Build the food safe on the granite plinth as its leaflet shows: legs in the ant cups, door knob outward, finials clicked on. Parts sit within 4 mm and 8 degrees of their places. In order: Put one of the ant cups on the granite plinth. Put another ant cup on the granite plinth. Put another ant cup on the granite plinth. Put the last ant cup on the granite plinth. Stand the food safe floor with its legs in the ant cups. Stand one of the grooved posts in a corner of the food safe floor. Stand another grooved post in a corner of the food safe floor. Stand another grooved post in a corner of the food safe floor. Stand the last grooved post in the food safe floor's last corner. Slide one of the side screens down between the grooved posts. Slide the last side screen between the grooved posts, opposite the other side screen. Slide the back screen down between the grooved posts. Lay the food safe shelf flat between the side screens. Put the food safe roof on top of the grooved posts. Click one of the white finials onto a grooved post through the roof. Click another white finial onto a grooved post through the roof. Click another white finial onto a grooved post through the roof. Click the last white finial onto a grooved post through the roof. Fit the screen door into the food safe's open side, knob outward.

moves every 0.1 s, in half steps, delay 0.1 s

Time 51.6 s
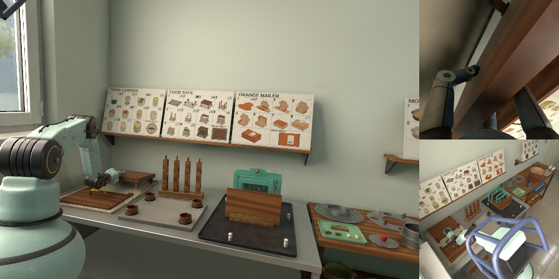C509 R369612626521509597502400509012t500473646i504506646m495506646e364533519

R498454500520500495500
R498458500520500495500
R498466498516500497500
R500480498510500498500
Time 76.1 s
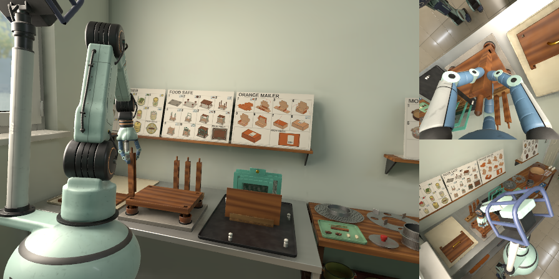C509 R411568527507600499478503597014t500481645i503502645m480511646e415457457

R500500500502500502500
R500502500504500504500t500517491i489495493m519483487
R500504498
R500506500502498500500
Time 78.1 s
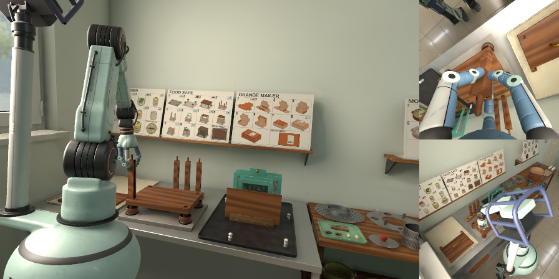C509 R411576527505600501477500597014t500482645i503502645m480511646e415458461

hold
R500500500
hold
Rt500509496i495497497m510491495
Rt500499500i499500500m501500500
Rt500498500i502501500m498501500
Rt500496500i504502500m497502500
Rt500490500i516509500m491505500
Rt500483501i525515501m486508500
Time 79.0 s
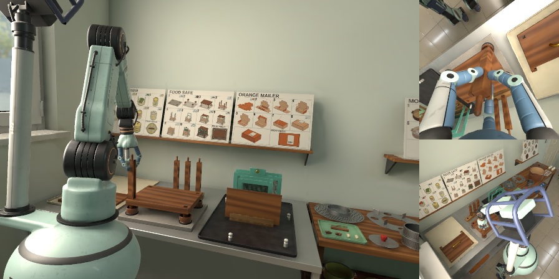C509 R411576527505600501477500597020t500478645i505503645m477513646e415458461

Rt500489501i522513501m490506500
Rt500496500i514508501m498501500
Rt500501500m503498500
hold
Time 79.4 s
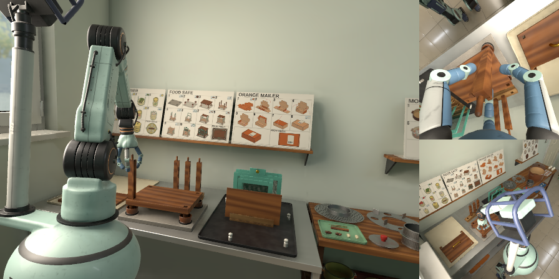C509 R411576527505600501477500597054t500466646i528516646m467519646e415458461

hold
hold
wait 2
R500486500t500499500i501501500
R500462500
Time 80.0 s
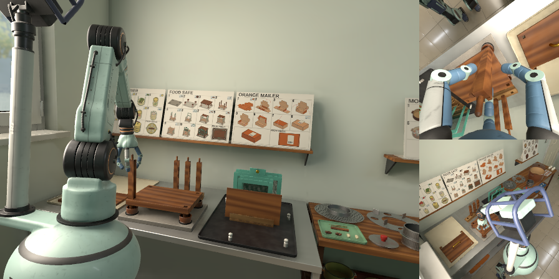C509 R411576527505600501477500597052t500466646i529517646m470517646e415458460

R500438500
R500420500
R506416506t500501500i498499500m502499500
R513418517500498502500t500507499i491495498m509495498
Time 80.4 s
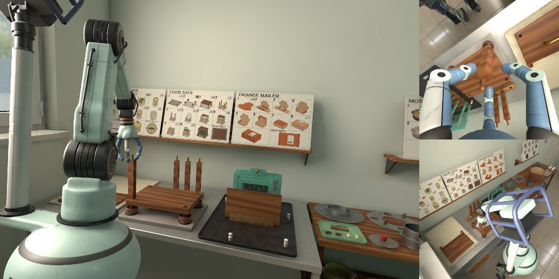C509 R411561527505600501477500597053t500465646i530518646m470517646e416455451

R532440540498496502500t500502500i498498500m503499500
R557476567498496500500t500509498i490494497m510494497
R574498587500496500500t500501500i498499500m502499500
R576506594500496502500t500499501i502501501m497501501
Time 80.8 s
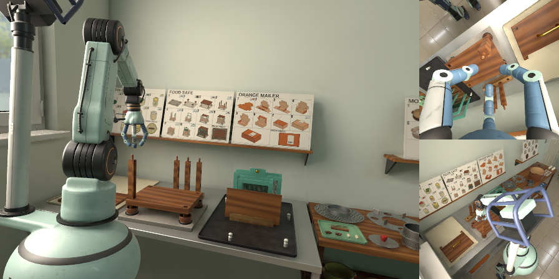C509 R420550538504600501474500597038t500472645i523513645m478513645e418457459

R572510595500494502500
R568516599500494500500
R559524601500496500500
R551530602502496500500
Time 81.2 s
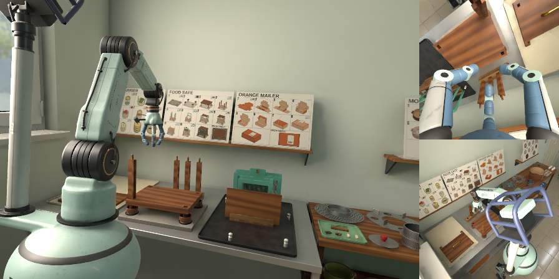C509 R435552559502600500471501596045t500469647i526515646m473515646e423467480

R547536604502496500500
R545538606502494502500
R545538608502494502500
R545538606502496500500
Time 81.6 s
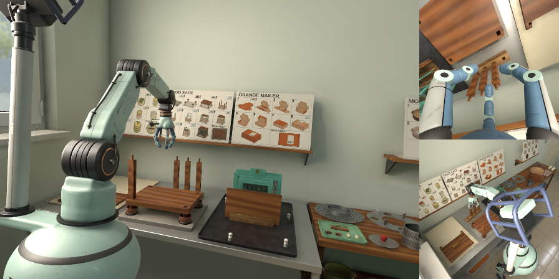C509 R446559582500600499467501594045t500469647i526515646m473515646e430486501

R538544590502496500500
R529552567
R516552541
R507546518
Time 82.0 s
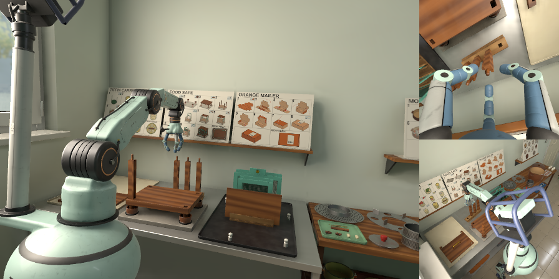C509 R453569599500600499465501594045t500469647i526515646m473515646e434510516

R502530508
hold
hold
R500500500
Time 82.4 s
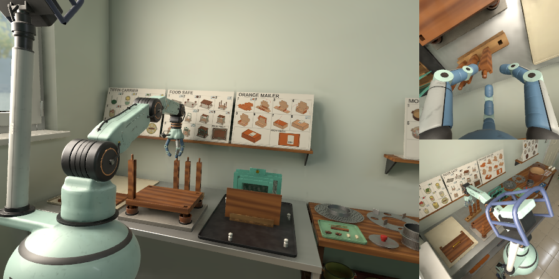C509 R453574601500600500465500594045t500469647i526515646m473515646e435511516

hold
R500514500
R500536500
R500550500500498502500
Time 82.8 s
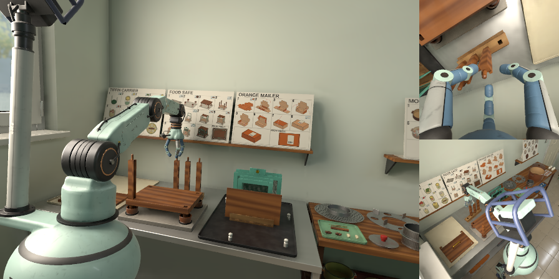C509 R453576601500600500465500594045t500469647i526515646m473515646e435511516

R502552500
R502548500500500500500
R500542500
R498528500t500505500i496498500m504498500
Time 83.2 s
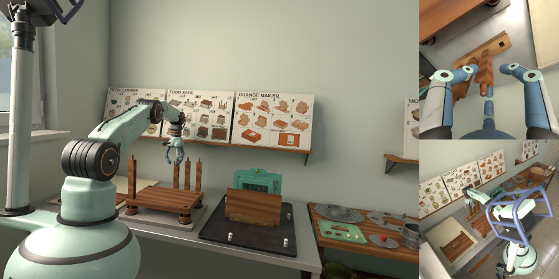C509 R453587601499600500464500593045t500469647i526515646m473515646e435514517

hold
R500504500t500505500
Rt500505500i496498500m504498500
R500500500t500505500i497498500m504498500
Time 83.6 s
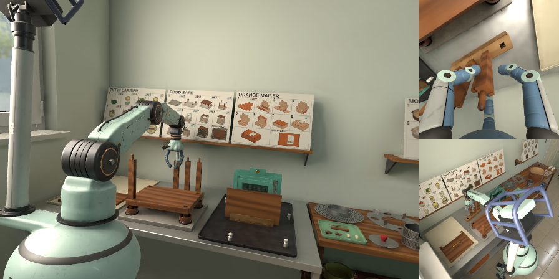C509 R453590601500600500464500593037t500474647i523513646m477513646e435514517

Rt500505500i496498500
Rt500505500i496498500m504498500
Rt500500499i496498500m499500500
Rt500499500i496498500m499500500
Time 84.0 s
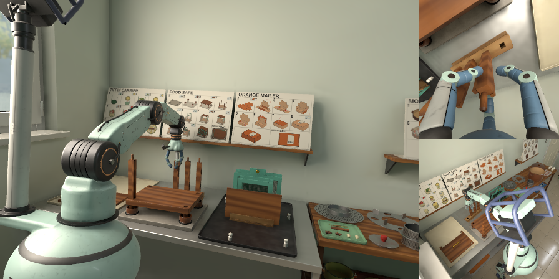C509 R453590601500600500464500593028t500479647i519511646m480512647e435514517

Ri496498501
Ri496498500
Ri496497500
Ri495497500
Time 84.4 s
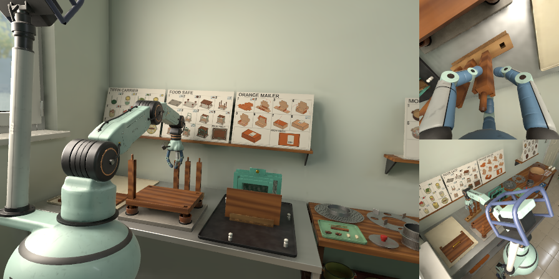C509 R453590601500600500464500593027t500477647i514509647m478513647e435514517

Ri496497500
Ri495497500
Ri495497500
Ri495497500
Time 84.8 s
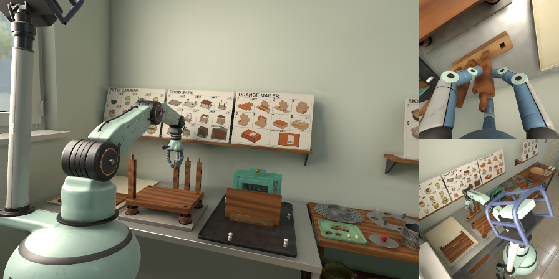C509 R453590601500600500464500593023t500477647i509505647m478513647e435514517

Ri495497500
Rt500507497i493496495m508495497
Rt500512495i489493491m514492494
Rt500510496i491495493m512493495
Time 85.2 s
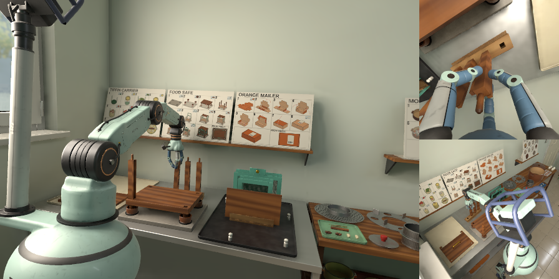C509 R453590601500600500464500593017t500479646i504502646m480512646e435514517

Rt500510496i491495494m513492494
Rt500512495i490494493m514490493
hold
Rm513489493
